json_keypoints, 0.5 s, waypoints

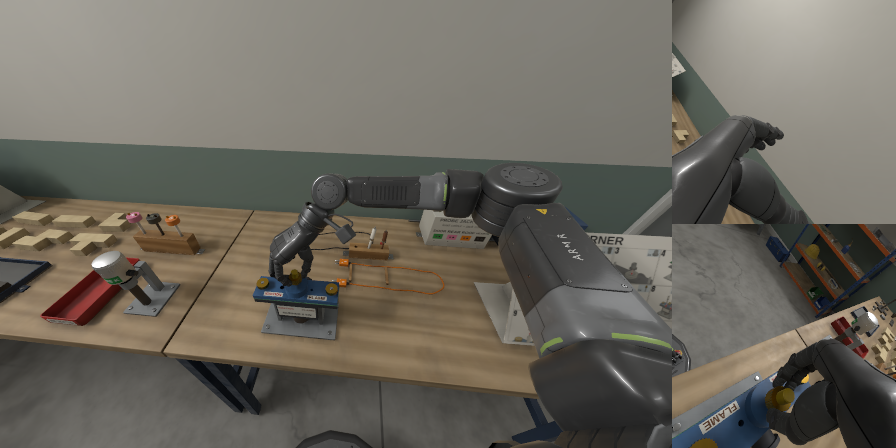R 424 -15 1005, -1 0 -100, -16 99 0, 21, tips 15 26 124, 23 62 125, 6 62 125, -10 43 56, -22 42 51. L 333 185 1447, 71 -70 -8, -70 -68 -19, 96, tips 15 12 123, 21 -106 124, 4 -106 125, -13 -107 122, -28 -104 102. Base. Head -15 38. Camera 84 -21 1428, 75 -21 -63, -26 -97 1
{"right": {"points": [425.3, -15.0, 1125.1, 427.6, -35.1, 1005.1, 420.9, 5.1, 1005.1], "thumb": [15.3, 26.1, 124.0], "index": [23.4, 62.0, 125.0], "middle": [6.4, 61.9, 124.7], "ring": [-9.9, 42.6, 55.9], "little": [-22.0, 41.9, 50.8]}, "left": {"points": [248.3, 269.5, 1457.1, 292.0, 145.4, 1436.1, 373.7, 224.6, 1458.4], "thumb": [15.0, 12.0, 123.1], "index": [21.1, -105.6, 124.2], "middle": [4.0, -106.2, 125.3], "ring": [-12.6, -106.9, 121.5], "little": [-28.1, -104.4, 102.2]}, "base": [0.0, 0.0, 0.000], "head": [-0.262, 0.662]}

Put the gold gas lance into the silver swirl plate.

{"right": {"points": [425.3, -15.0, 1112.4, 426.3, -28.0, 992.4, 422.0, -2.1, 992.5], "thumb": [16.4, 39.7, 120.4], "index": [23.0, 55.0, 122.8], "middle": [6.2, 56.1, 122.2], "ring": [-10.0, 42.1, 56.5], "little": [-21.6, 41.7, 50.9]}, "left": {"points": [248.1, 269.6, 1457.2, 291.9, 145.4, 1436.0, 373.6, 224.6, 1458.5]}, "base": [0.0, -0.1, 0.000]}
